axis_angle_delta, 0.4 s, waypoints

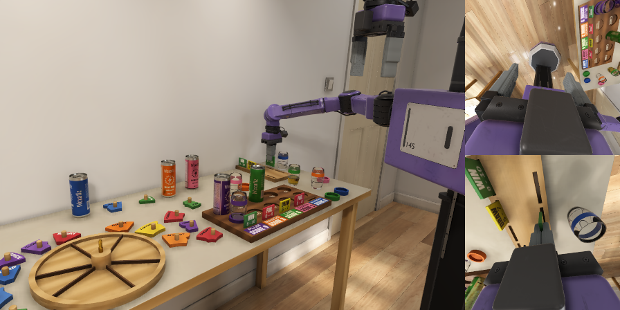R 313 -706 70, 0 0 -100, -89 -46 0, 5. L 412 101 476, 0 0 -100, 0 -100 0, 94. Base. Camera 872 734 466, -24 -94 -25, -97 24 4

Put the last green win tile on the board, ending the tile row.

right position: 0.8 13.1 10.2; rotation: 0.10 0.89 0.44 0.1; gripper: 0.4
left position: 0.0 0.1 0.0; rotation: -0.60 -0.77 0.21 0.1
base: 0.0 0.0 0.0
